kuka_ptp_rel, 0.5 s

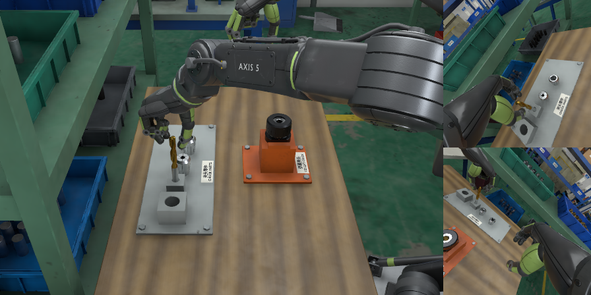R joints 107 23 -80 95 -99 78 -135, 498 15 211, 0 0 -100, 86 51 0, 44, tips 15 17 124, 23 76 125, 7 76 125, -10 40 66, -21 39 59. L joints -36 134 28 98 107 -36 28, 549 294 136, 0 -1 -100, -99 17 -1, 27, tips 15 -27 124, 23 -69 125, 6 -69 125, -10 -40 65, -21 -39 59. Torso joints 304. Base. Camera 191 888 655, 32 -72 -62, -92 -40 0

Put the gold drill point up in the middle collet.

R: PTP_REL {A1 -0.04, A2 0.03, A3 -0.03, A4 0.06, A5 -0.04, A6 -0.04, A7 0.03}
L: PTP_REL {A1 -1.16, A2 -0.42, A3 0.06, A4 0.62, A5 -2.18, A6 0.92, A7 1.61}
L: GRIP(21.0)
L: SET_index({index_x 0.0, index_y 2.1, index_z 0.2})
L: SET_middle({middle_x 0.0, middle_y 2.1, middle_z 0.2})
L: SET_ring({ring_x 0.0, ring_y 0.1, ring_z 1.0})
